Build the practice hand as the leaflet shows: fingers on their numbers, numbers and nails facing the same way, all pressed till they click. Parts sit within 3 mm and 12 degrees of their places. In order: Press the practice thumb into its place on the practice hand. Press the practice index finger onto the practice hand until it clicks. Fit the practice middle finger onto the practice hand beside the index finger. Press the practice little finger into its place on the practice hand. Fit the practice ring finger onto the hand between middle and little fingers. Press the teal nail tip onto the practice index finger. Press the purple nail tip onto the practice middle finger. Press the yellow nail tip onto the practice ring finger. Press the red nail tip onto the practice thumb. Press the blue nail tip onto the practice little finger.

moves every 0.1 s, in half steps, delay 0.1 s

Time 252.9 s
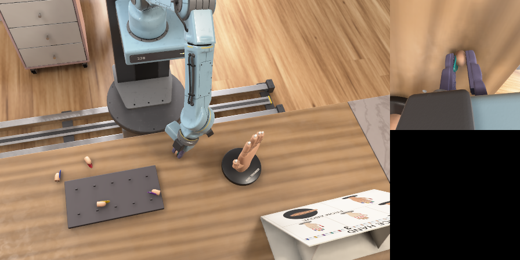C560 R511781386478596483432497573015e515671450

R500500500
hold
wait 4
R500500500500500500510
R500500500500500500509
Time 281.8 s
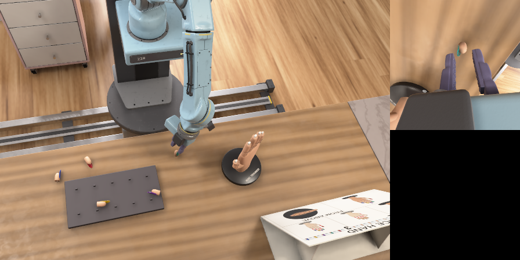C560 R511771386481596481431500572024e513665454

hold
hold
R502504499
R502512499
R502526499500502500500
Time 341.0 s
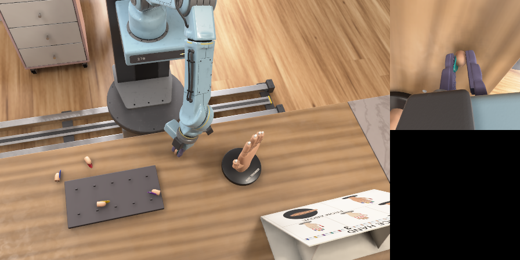C560 R511778386479596482431499572015e516670452

R500502500
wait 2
R500500500501502502500
R500504500
R500508500
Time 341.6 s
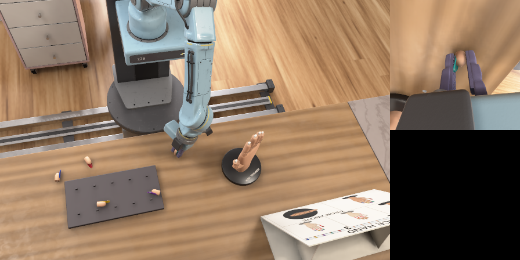C560 R511779386479596483432498573015e516670452

R500508500
R500508500
R500510500
R500510500
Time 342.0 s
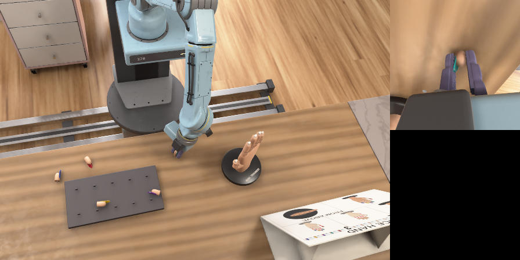C560 R511781386478596483432498573015e517672451

R500500500
hold
hold
hold
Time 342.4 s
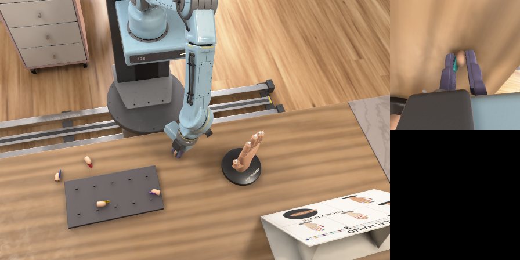C560 R511781386478596483432498573015e517672451

hold
hold
R500500500500500500510
R500500500502500499509
hold
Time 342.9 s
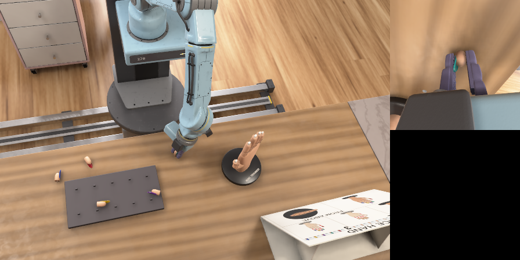C560 R511781386479596483432498573018e517672451

hold
R502500499
R504500495
R504494495
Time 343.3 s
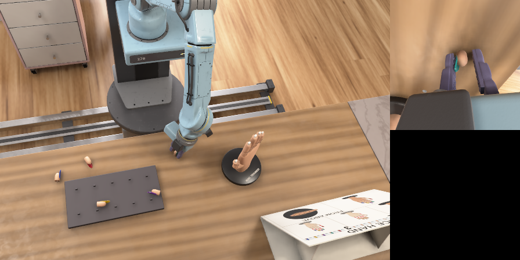C560 R511781386479596483432498573024e516672451

R502486499
R500470500
R500454500
R500450500
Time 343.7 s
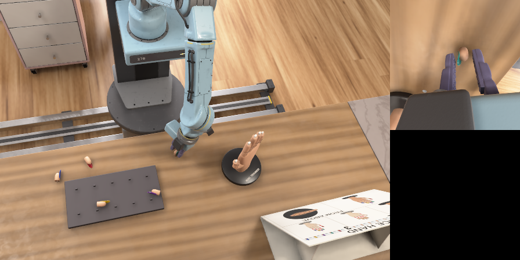C560 R511776386479596483432498573024e516670452

R498462501496500498500
R498482501
R498502501499500498500
R500508500499500498500
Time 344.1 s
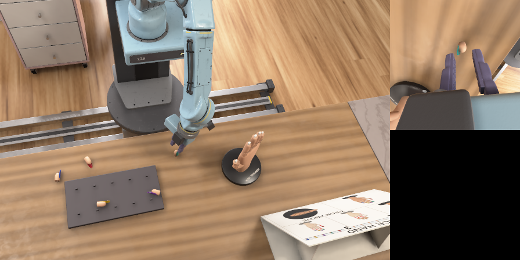C560 R511769386480596482432500573024e514665455

R498506501
hold
hold
hold
R502504499
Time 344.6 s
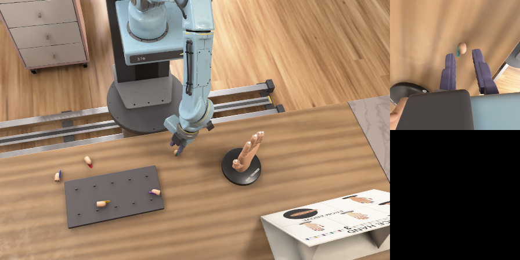C560 R511771386481596481432501573024e514665455

R502512499
R502526499
R502536499
R502538499
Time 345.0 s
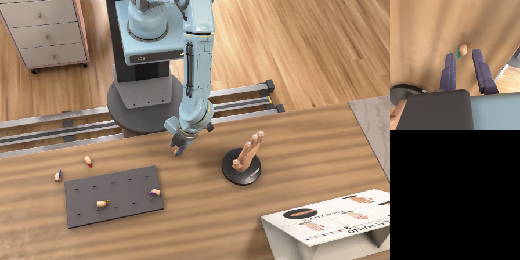C560 R511773386481596481432501573024e514667454

R498532501
R498520501
R498510501
hold
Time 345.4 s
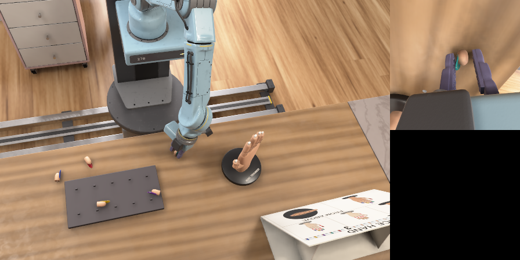C560 R511780386481596481432501573024e516671451

R500502500
hold
hold
R500500500499502498476
hold
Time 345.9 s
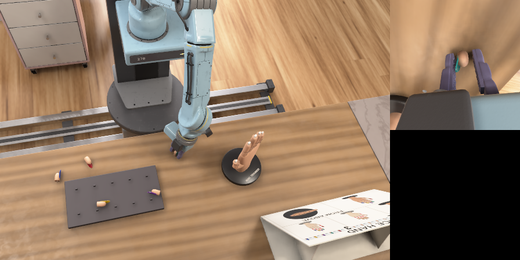C560 R511781386481596481432501573024e516671451

R498500501500500500500
hold
R500498500
R503494500
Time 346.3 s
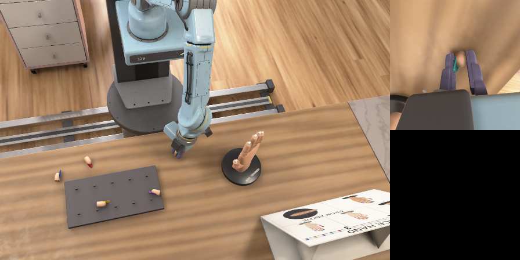C560 R511781386481596481432501573015e516671451

R504486499
R512470496
R523452494500498500500
R537432490
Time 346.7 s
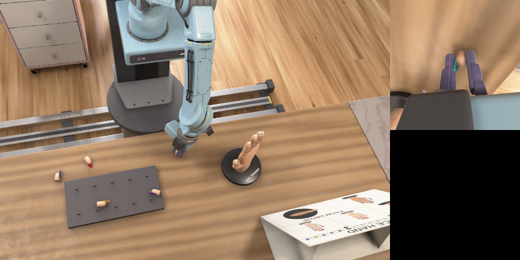C560 R512777386481596481432501573015e516669452

R551418485500498500500
R560410484500498500500
R564404483501496502500
R563406482
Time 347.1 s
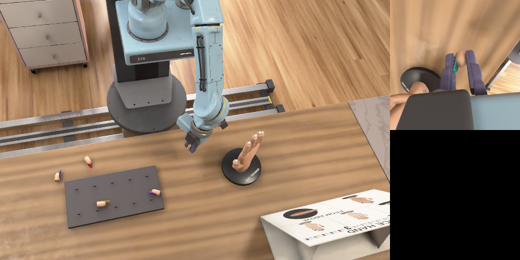C560 R523760383481596481431501572015e518664458

R568406481498498501500
R568408481498496501500
R569410480
R574416479500498500500
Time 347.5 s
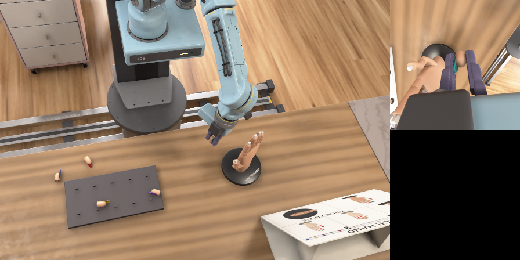C560 R537739379481596480429501570015e521663462

R574426479500496500500
R568444481
R554468483
R538488488
